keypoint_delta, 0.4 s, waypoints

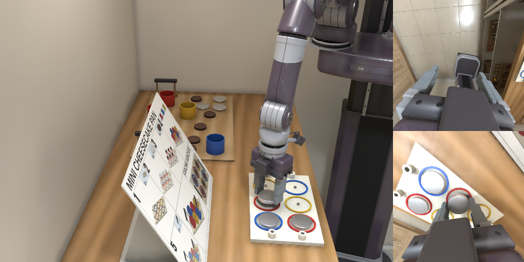R 188 690 948, 0 100 0, -70 1 71, 50. L 662 500 827, 0 100 0, -95 0 32, 94. Base. Camera 1594, 0 47 88, 100 0 0

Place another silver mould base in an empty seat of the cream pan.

R500503501495500503504500495 L500500500 B500500500
